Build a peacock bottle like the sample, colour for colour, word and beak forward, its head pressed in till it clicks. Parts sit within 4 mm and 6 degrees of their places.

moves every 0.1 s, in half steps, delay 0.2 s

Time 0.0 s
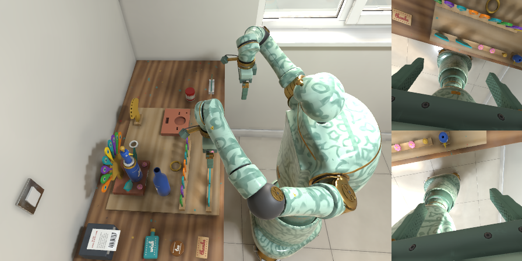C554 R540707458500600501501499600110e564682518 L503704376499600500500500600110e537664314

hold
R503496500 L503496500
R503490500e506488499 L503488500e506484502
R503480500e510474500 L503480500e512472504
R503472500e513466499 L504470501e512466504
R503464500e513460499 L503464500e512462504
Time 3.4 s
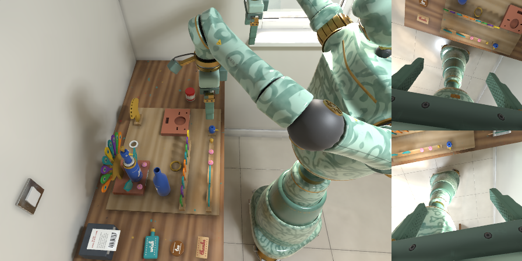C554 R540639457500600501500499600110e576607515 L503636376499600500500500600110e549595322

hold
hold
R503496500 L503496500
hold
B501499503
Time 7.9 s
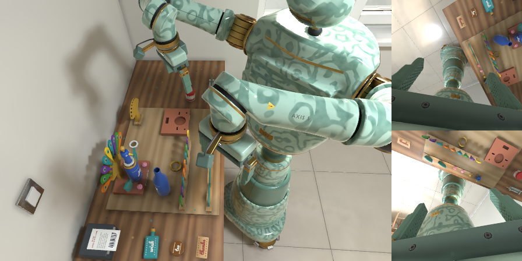C554 R480646404515599503453505588110e460615470 L511635324499600499429500570110e582595319

R511540481512544479500e488544486
R513542482514548476500e489546488
R514546483518552474500e491550489
R515550481522554472500e492556487
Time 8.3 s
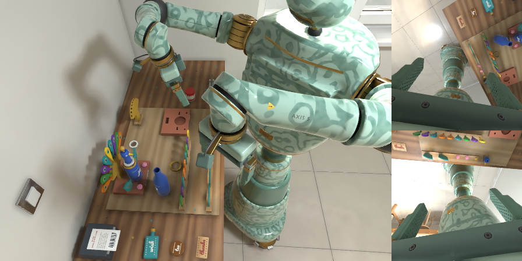C554 R482655400532595504484501599110e457624466 L511635324499600499429500570110e582595319

R515552481528556471500e494560491 Le498502499
R516554484532560469500e497564493
R519556487537562468500e500566503
R522560486542562464500e504570501
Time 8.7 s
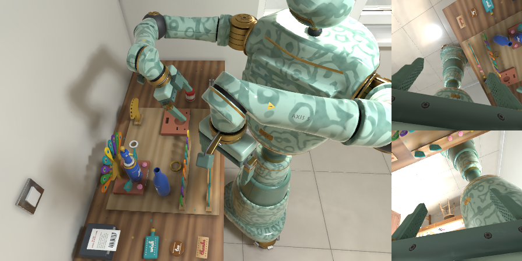C554 R485666396553585503525481595110e456637464 L511635324499600499429500570110e581595319

R531550473534556458500e507568500
R543518445499536453500e507552500
R548480421463520455500e505534496
R541452409447518458500e505524493
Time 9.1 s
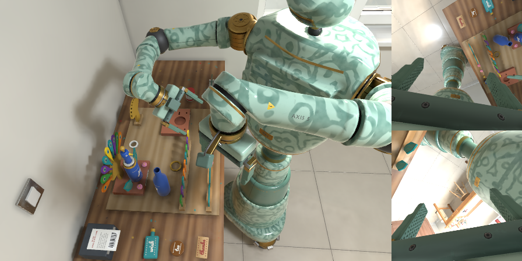C554 R492678390575565495550448569110e457651464 L510635324499600499429500570110e581595319

R529438406447526458500e505522493
R512434403452536457500e505522493
R491434401457544457500e505520496
R466438403464552458500e506524495
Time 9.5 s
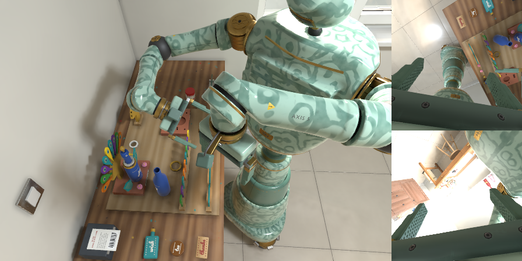C554 R500668370588530463547458578110e458656462 L511635324499600499429500570110e581595319

R446450406475558458500e508526496
R425468411485564458500e508526496
R410490420497566459500e508524496
R399522432509566462500e510526497
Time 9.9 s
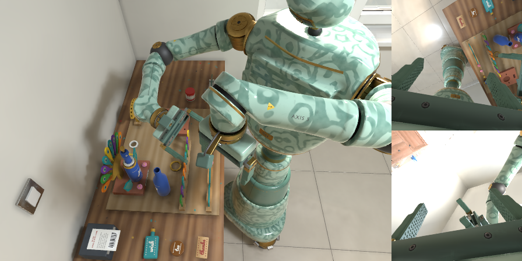C554 R489656347564489424564454561110e459661460 L511635324499600499429500570110e581595319

R396552442522564464500e510526497
R401582457533560467500e510526497
R413608474542556468500
R432630492551548470500e512526496
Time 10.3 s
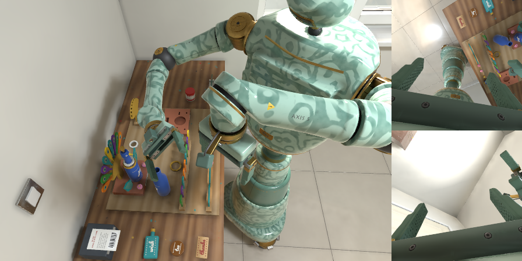C554 R467667333519492402568429519110e461667459 L511635324500600499429500570110e581595319

R454646509558538470500e511522495
R477646526564528472500e509518494
R483616535560524476500e503506492
R478572538554520482500e495490489
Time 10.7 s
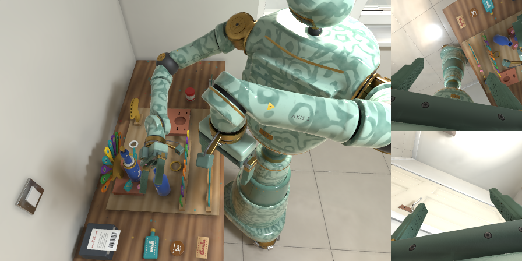C554 R456698335491533406548419467110e464672458 L511635324499600499429500570110e581595319

R474544540549518483500e491484489
R480530547548516484500e491482489
R488524552546512486500e492482490
R494516554544508487500e492482490
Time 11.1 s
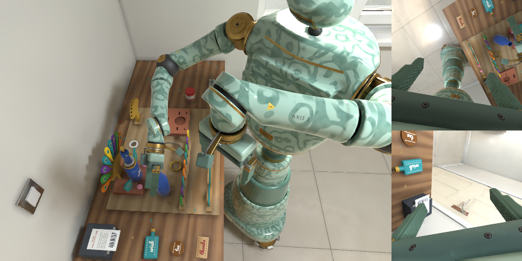C554 R451710344486567427531433432110e463669456 L511635324500600499429500570110e581595319

R500508556541506487500e492482490
R505502555540504489500e494482491
R507498553537500492500e495484489
R505494552535496492500e494486491
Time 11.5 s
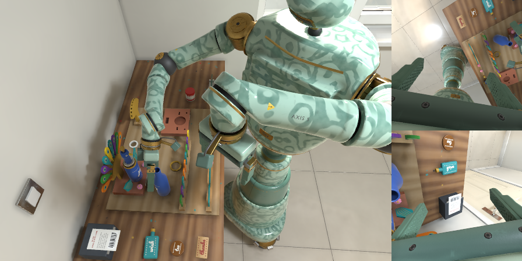C554 R450713356490587452521455413110e461666454 L511635324499600499429500570110e581595319

R506490551532496493500e494486491
R507486546529494493500e496486492
R505482542525492496500e496486492
R504482539524492497500e496486492
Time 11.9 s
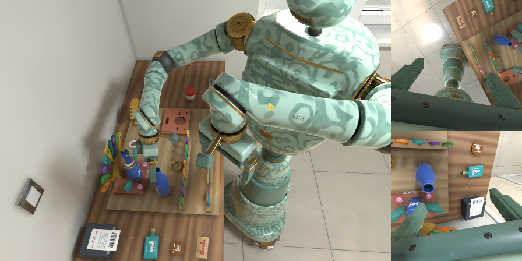C554 R451711368496597474522476405110e460663453 L511635324499600499429500570110e581595319

R503482534521492498500e497490493
R501482530518492498500e497490493
R500484527516492499500e498492496
R500486522513494499500e498492496
